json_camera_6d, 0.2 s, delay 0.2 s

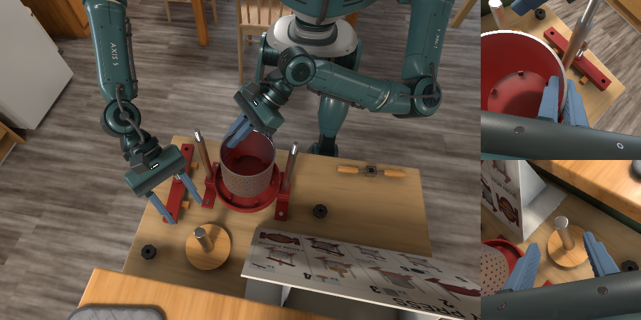R -116 97 556, 49 82 29, -77 56 -29, 56. L -21 -45 616, -62 65 44, -48 -75 45, 8. Base. Camera 1472, -4 -50 -86
{"right": {"position": [-0.116, 0.097, 0.556], "rotation": [0.406, 0.080, -0.910, -0.772, 0.564, -0.295], "gripper": 0.056}, "left": {"position": [-0.021, -0.045, 0.616], "rotation": [-0.624, -0.066, -0.779, -0.480, -0.755, 0.448], "gripper": 0.008}, "base": [0.000, 0.000, 0.000]}

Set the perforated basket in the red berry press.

{"right": {"position": [-0.116, 0.097, 0.556], "rotation": [0.407, 0.080, -0.910, -0.771, 0.564, -0.295], "gripper": 0.056}, "left": {"position": [-0.020, -0.034, 0.637], "rotation": [-0.630, -0.069, -0.774, -0.480, -0.749, 0.458], "gripper": 0.000}, "base": [0.000, 0.000, 0.000]}
